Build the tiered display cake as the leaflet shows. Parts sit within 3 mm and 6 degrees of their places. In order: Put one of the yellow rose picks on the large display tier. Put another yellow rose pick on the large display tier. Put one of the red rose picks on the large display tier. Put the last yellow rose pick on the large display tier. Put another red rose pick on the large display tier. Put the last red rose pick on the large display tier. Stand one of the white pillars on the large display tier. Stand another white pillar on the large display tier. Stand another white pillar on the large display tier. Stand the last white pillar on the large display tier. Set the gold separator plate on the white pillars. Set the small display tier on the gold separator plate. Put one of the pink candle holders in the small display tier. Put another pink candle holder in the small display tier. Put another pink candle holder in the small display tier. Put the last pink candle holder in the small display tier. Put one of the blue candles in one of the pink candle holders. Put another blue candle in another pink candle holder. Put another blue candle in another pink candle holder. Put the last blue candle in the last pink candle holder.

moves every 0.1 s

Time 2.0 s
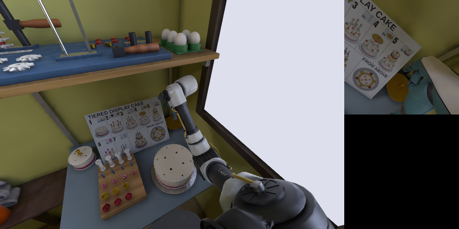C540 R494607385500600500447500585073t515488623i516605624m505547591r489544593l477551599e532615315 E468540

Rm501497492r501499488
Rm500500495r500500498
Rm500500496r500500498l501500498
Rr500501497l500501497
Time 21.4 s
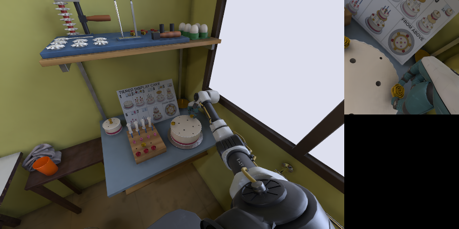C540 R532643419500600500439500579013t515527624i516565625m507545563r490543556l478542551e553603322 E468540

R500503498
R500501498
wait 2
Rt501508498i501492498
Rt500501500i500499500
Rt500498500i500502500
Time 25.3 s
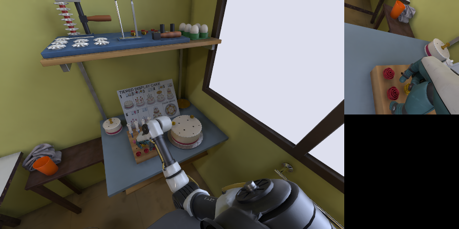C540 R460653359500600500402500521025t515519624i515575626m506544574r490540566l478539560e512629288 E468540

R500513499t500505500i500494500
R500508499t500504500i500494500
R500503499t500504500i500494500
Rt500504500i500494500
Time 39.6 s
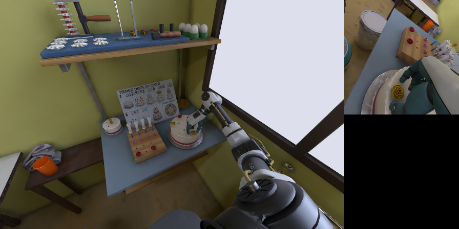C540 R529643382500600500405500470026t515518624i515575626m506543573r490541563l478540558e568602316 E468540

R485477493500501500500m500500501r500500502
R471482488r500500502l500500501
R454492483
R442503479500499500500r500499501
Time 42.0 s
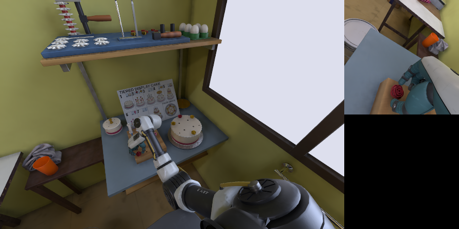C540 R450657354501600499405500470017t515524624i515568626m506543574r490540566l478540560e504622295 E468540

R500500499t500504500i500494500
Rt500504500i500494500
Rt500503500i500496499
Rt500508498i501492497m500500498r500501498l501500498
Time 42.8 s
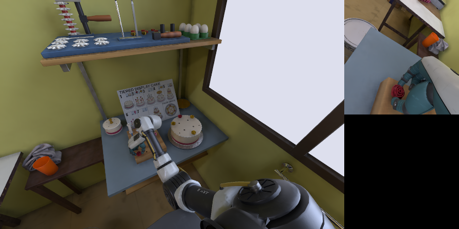C540 R450657354500600500405500470012t515526624i516564625m506544571r491540563l479540557e504623295 E468540

R500484498m500500497r500500497l500500498
R501481500500501500500t501513497m500500497r500500497l500500498
R505483502
R515484508500503500500m500500497r499501497l500501498
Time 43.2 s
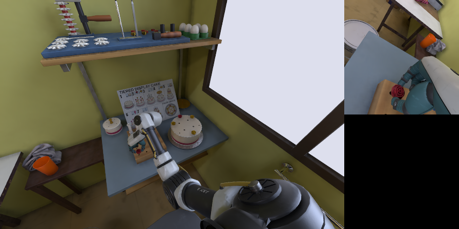C540 R450652354500600500405500470012t515526624i516564625m506544568r491540559l479540554e504622296 E468540

R526482515500506500500
R540480522500511500500m500500497l500501498
R549479526500514500500
R555482527500516500500m500501498r500501499l500501499
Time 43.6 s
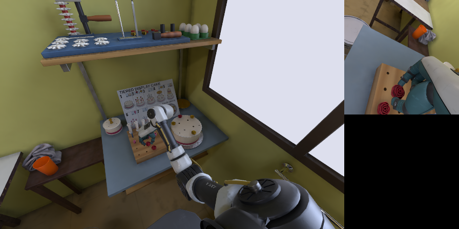C540 R466643364500600500401500484012t515526624i516564625m507544564r490541557l478541552e519622303 E468540

R557485527500517500500
R558487526500517500500
R558488526500516500500r500502499l500500499
R555489525500513500500
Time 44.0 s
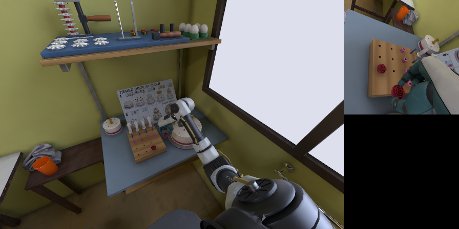C540 R490638375500600499400500509013t515526624i516564625m507545563r490542556l478542551e545618309 E468540

R549491522500511500500
R538495517500508500500
R526499511500505500500
R513500506
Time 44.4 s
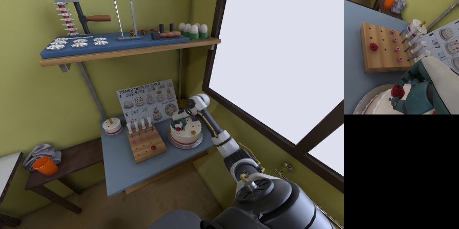C540 R507636383500600499402500521013t515526624i516564625m507545563r490543556l478542551e562610312 E468540

R504499501
hold
hold
hold
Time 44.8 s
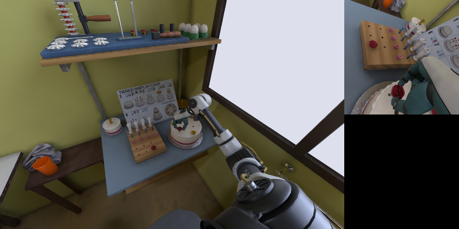C540 R508637384500600499402500521013t515526624i516564625m507545563r490543556l478542551e563610312 E468540

R499501499501501500500
R499503499
R499504498501500500500
R499504498
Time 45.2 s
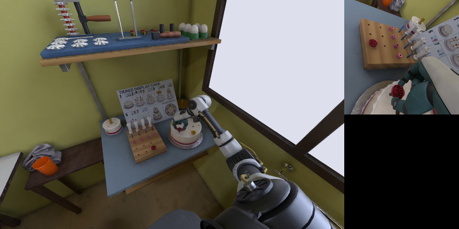C540 R508638384500600500402500522013t515526624i516564625m507545563r490543556l478542551e563610311 E468540

R499504499
R499504499
R499504499
R500505499
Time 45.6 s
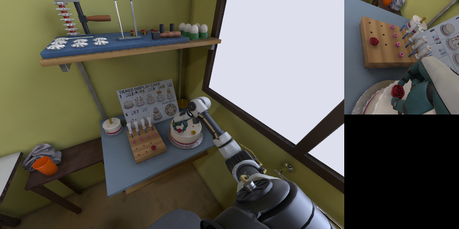C540 R508641384500600500402500522013t515526624i516564625m507545563r490543556l478542551e562611310 E468540

R500504499
R499504499t502514497
R499504499
R499503498
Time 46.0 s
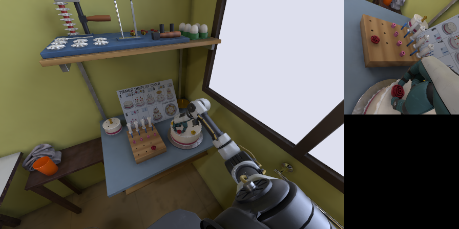C540 R508643384500600500402500521013t516526624i516564625m507545563r490543556l478542551e562612310 E468540

R500501499
hold
hold
Rt501513497i501488497
Rt501506499i501494499
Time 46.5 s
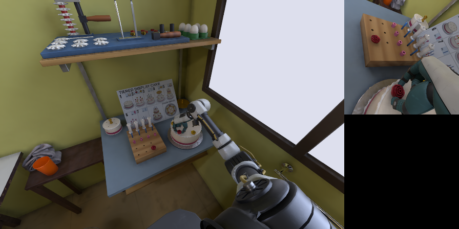C540 R508644384500600500402500522013t516527624i516564625m507545563r490543556l478542551e562612310 E468540

Rt500499500i501500500
Rt500497500i500502500
Rt500496500i500504500
Rt500492500i500510500m500499503r500498502l501499502
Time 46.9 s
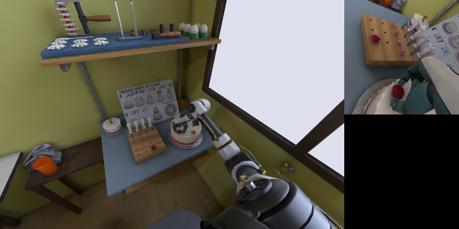C540 R508644384500600500402500522017t516524624i516567626m507545563r490543556l478542551e562612310 E468540

R499499498t500494500i500509500m500499507r500499504l500499503
Ri499505500m500498507r500498507l501498506
Rm500500506l500500504
Rm500500505r500500504l500500502
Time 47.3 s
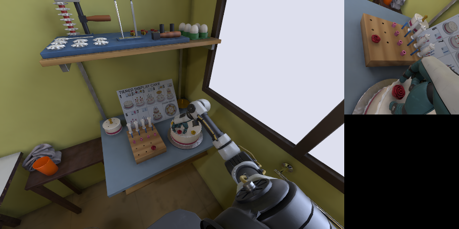C540 R508644384500600500402500522026t515518624i515575626m507543571r490541562l478540556e562613309 E468540

Rr500500502l500500502
R499496495r500500502
R497492489r500500502
R489492483r500500502l501500501
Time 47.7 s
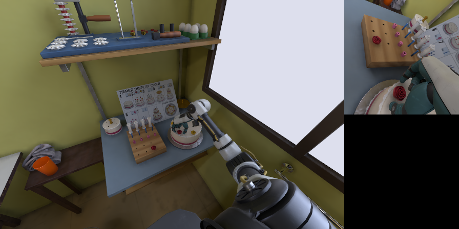C540 R508643382500600500402500522026t515518624i515575626m507543574r490541565l478540558e563612308 E468540

R477496478500498500500r500499501l501500501
R464502475500494499500
R455507477500491499500l500499501
R449509479500489500500
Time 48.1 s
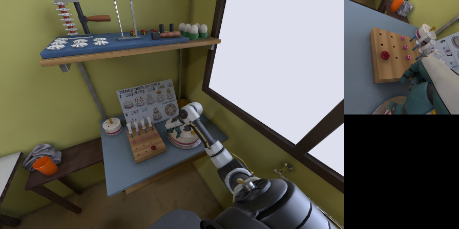C540 R494644373500600500401500514026t516518624i515575626m507543574r490540566l479539559e552620305 E468540

R448510481500487500500
R454510484500486500500
R459510486500485500500
R471509489500488500500
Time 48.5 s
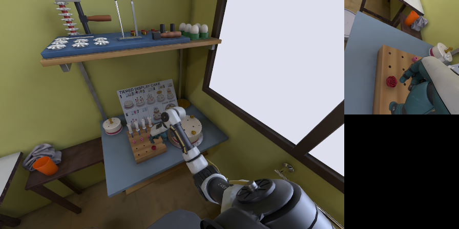C540 R477648367500600500400500497026t516518624i515575626m507543574r490540566l478539559e529625302 E468540

R481508493500492500500
R490505496500496500500
R496501498
hold
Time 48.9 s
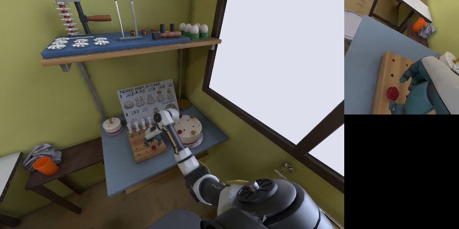C540 R470652365500600500401500487026t516518624i515575626m507543574r490540566l478539559e523624301 E468540

hold
R500499498t499501500i500497500
R500506498t499505500i500493500
R499512499
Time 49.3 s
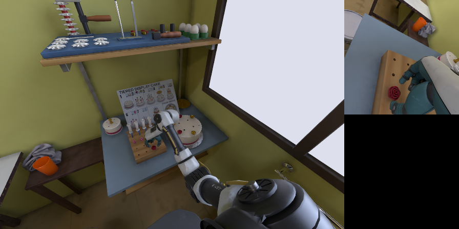C540 R470654364500600500401500487021t515520624i515571626m507543574r490540566l478539559e523625301 E468540

R499512499t500505500i500493500
R500507499t500504500i500493500
Rt500504500i500493500
R500500499t500504500i501493500
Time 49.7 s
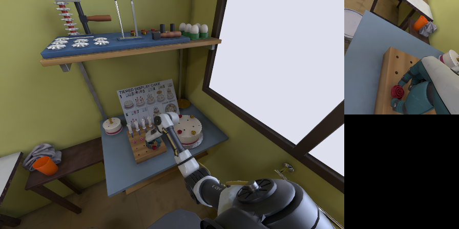C540 R470657364500600500401500487014t515524625i515565626m507543574r490540566l478539559e523625300 E468540

Rt500502500i501495499
Rt501507498i502491497m500500499r500500499l501500499
Rt501512497i502487495m500500497r500500497l501500497
Rt501514496i502485495
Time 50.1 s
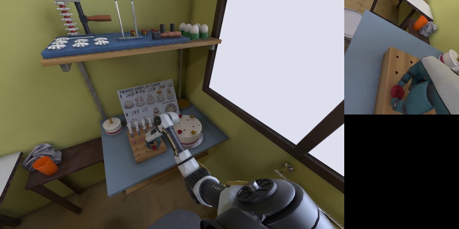C540 R470657365500600500401500487013t515525624i516563626m507543572r490540564l479539557e523625300 E468540

Rt501513497i502486496m500500497r500500497l501500497
R500496498m500500497r500500497l501501497
R500489498m500500497
R500481499m500500497r500500497l500500498
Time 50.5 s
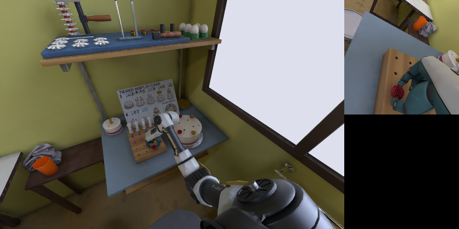C540 R470655364500600500401500487013t515525624i516563626m507543568r490540561l480540554e523625300 E468540

R503480502m500500497r500500497l500500498
R508482505500501500500
R518482512500502500500m500500497r500501498l500501498
R527478521500503500500
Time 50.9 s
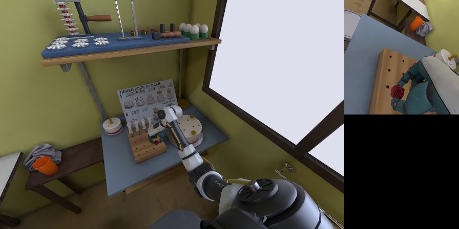C540 R475647369500600500401500489013t515525624i516563626m507544565r491540558l479540552e527623304 E468540

R538473530500505500500
R545470535500508500500m500501498r499501499l500501499
R549470537500512500500
R550473537500515500500
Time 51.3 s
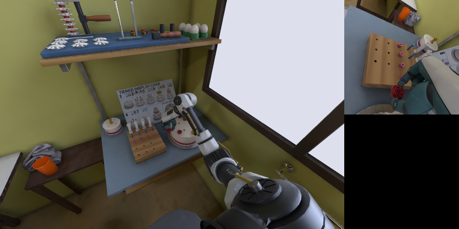C540 R494636384500600500400500503013t515525624i516563626m507544563r490541557l478541551e542614315 E468540

R554479535500517500500t502513497m500501500r500502499l500501500
R557486530500517500500
R562494524500516500500
R564501518501514500500
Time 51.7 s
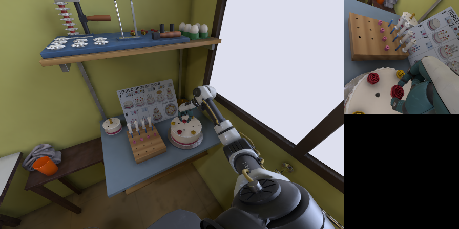C540 R519632396500600499403500526014t516525624i516563626m507545563r490543556l478542551e561604319 E468540

R561506513501511500500
R554508509500509500500
R538508505500506500500
R524508503501504499500
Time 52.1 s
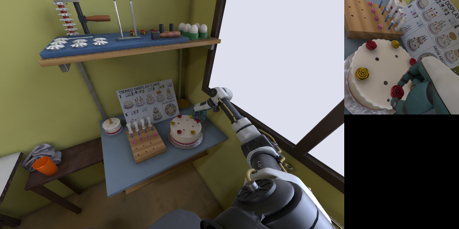C540 R538635400499600499407500537014t516525624i516563626m507545563r490543556l478542551e574596316 E468540

R511505500
hold
R499498498500500500500
R499498499
hold
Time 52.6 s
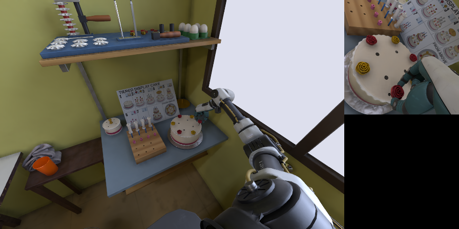C540 R541637401500600500408500538014t516525624i516563626m507545563r490543556l478542551e576595315 E468540

hold
hold
R498500498
R497502499
R497504499
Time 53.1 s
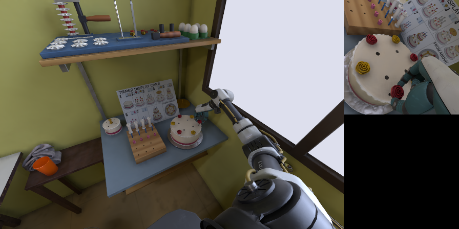C540 R540638401500600500408500538014t516525624i516563626m507545563r490543556l478542551e575596316 E468540

R498504499
R499504499
R500504499
R500504499
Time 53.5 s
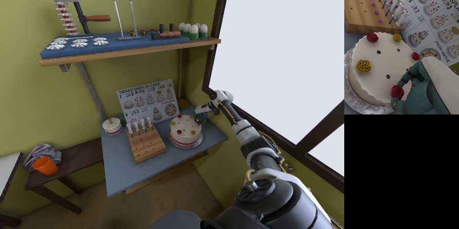C540 R540640401500600500408500538014t516525624i516563626m507545563r490543556l478542551e574597315 E468540

R499504498
R499504498
R499504498
R499504499
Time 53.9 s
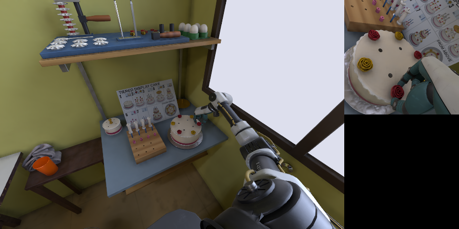C540 R540643401500600500408500538014t516525624i516563626m507545563r490543556l478542551e574598315 E468540

R500503499
hold
R500499498
hold
hold
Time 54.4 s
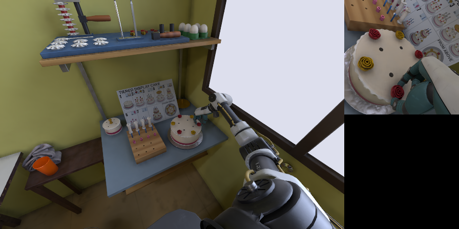C540 R540644401500600500408500538013t516525624i516563626m507545563r490543556l478542551e573599315 E468540

Rt501511497i501488496
Rt500505499i500495499
Rt500499500i500501500
Rt500497500i500503500
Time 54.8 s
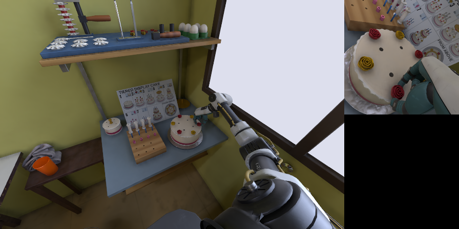C540 R540644401500600500408500538016t516524624i515564626m507545563r490543556l478542551e573599315 E468540

Rt500495500i500504500
R499499499t500490500i500513499m500498503r500500503l500499503
Rt500494500i500510500m500499506r500499504
Rt500499500i500508500r500498507l501498505
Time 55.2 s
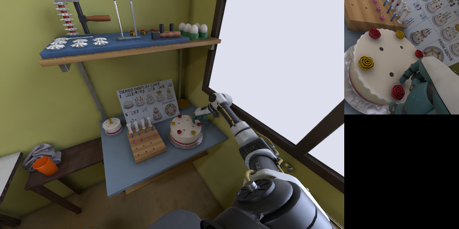C540 R540644401500600500408500538028t516516624i515575626m507544567r490542559l478541554e573599315 E468540

R499497499i500501500m499500506l500499503
R499492499m499500505r500500503l500500503
R498485499m500500505r500500502l500500502
R489481498500498500500r500500502
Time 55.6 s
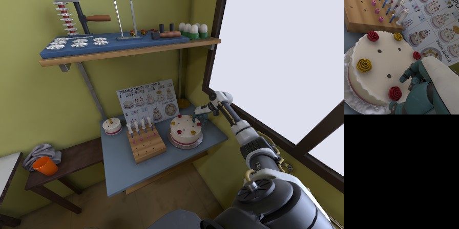C540 R540641401500600500408500538026t516518624i515576625m506544574r490541564l478540557e574598315 E468540

R476482498500496500500l500500501
R458485498500495500500r500500502l500500501
R443487498500495500500t499500500r500499501
R433489497500495501500
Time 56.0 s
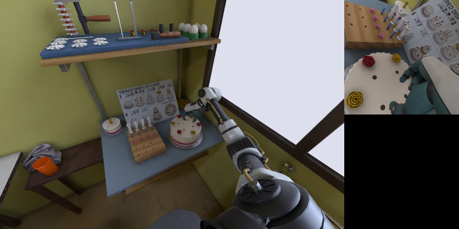C540 R521635400500600500405500531026t515518624i515576625m507544574r490540566l478540558e563602319 E468540

R430491497500496501500l501499501
R429493496
R429495496500499500500
R429495496
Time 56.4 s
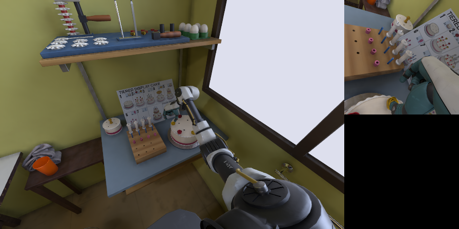C540 R491633399499600499404499528026t515518624i515576625m507544574r490540566l479539559e538607322 E468540

R429496496501501500500
R428497495501504500500
R428498495501506500500
R428498496501508500500
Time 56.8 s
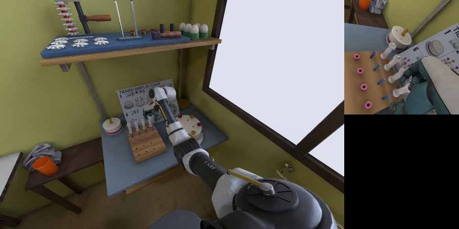C540 R461633398499600500406499534026t515518624i515576625m507544574r490540566l479539559e512605320 E468540

R429499496501510500500
R433500495500512500500
R439502496501512500500
R453503497501510501500
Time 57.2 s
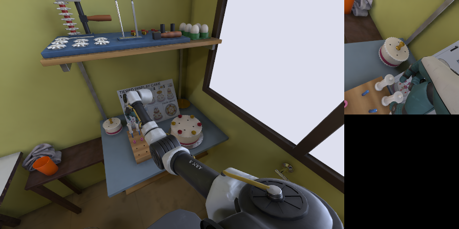C540 R434634397499600500413499549026t515518624i515576625m507544574r490540566l479539559e492596316 E468540

R468505497501508501500
R486503499
R495501499
hold
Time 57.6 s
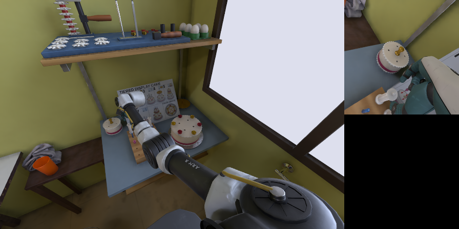C540 R428635397499600500415499553026t515518624i515576625m507544574r490540566l479539559e487592315 E468540

hold
hold
R500498498
R500504498t500505500i500495500
R501520498500501499500
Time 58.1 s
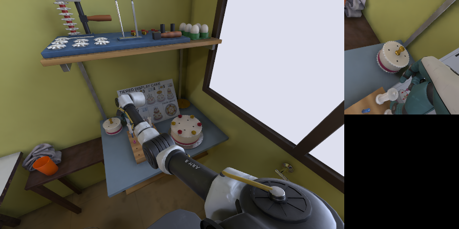C540 R428637397499600500415499553023t515520624i515573625m507544574r490540566l479539559e487593315 E468540

R502529498i500495500
R501522498t500504500i500495500
R500509499t500504500i500495500
Rt500504500i500495500
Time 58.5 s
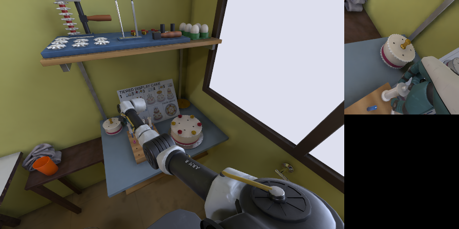C540 R428646397499600500416499554015t515525624i515567626m507544574r490540566l479539559e487593315 E468540

Rt500504500i500495500
R500498498t500504500i500495500
Rt500504500i500495500
Rt500504500i500494500
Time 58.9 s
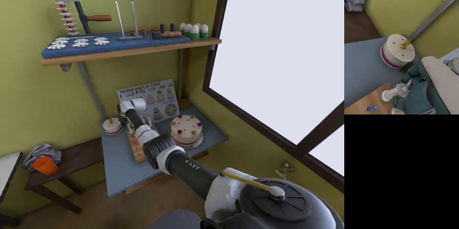C540 R428645397499600500416499554008t515530624i515561626m507544574r490540566l479539559e487593315 E468540

Rt500504500i501494500
Rt500502499i501496499
Rt501509497i502491496m500500498r500501498l500500499
Rt501515495i502485494m500500497r500500497l500500497
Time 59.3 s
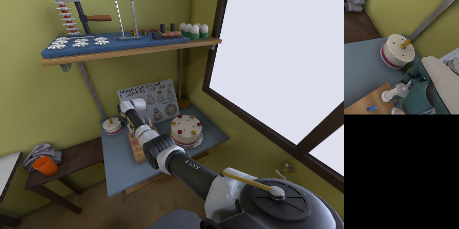C540 R428645397499600500416499554006t515531624i516559625m507544573r490540565l479539559e487593315 E468540

R500495498t501518495i502484494m500500497r500500497l501500497
R500487498t502517495m500500497r500500497
R500476498i503484494m500500497r500500497l501501498
R500464498m500500497r500500497l500500498
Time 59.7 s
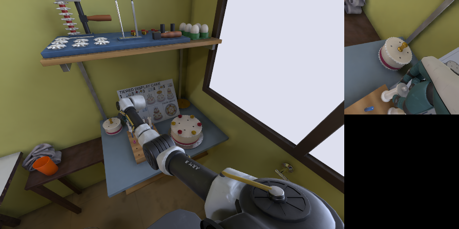C540 R428639396499600500416499554005t515532624i516559625m507544569r490540561l479540555e487594315 E468540

R501455499m500500497r500500497l500500498
R505448499500498500500m500500497r500500497l500500498
R513448498500494500500
R525457498500491500500m500500497r500501498l500501498
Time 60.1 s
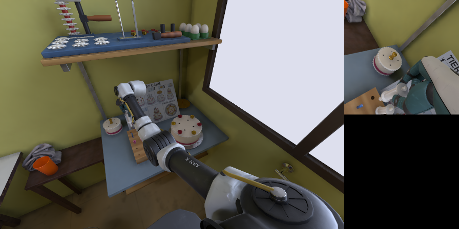C540 R432619397499600501413499549005t515532624i516559625m507544566r491540558l479540553e487591317 E468540

R537470499500489500500
R548483500500490500500m500500497
R556491502499494500500m500501498r499501499l500501499
R559496503499499500500
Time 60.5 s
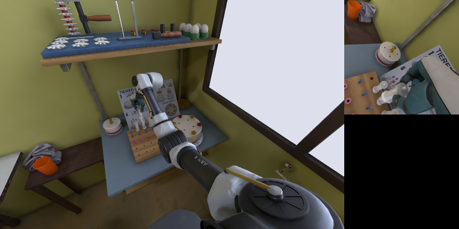C540 R453613398499600501408499539005t515532624i516559625m507545563r490541557l478541551e499596321 E468540

R558497505500503500500
R558499505500504500500r500502499
R557499506499504500500
R557500507
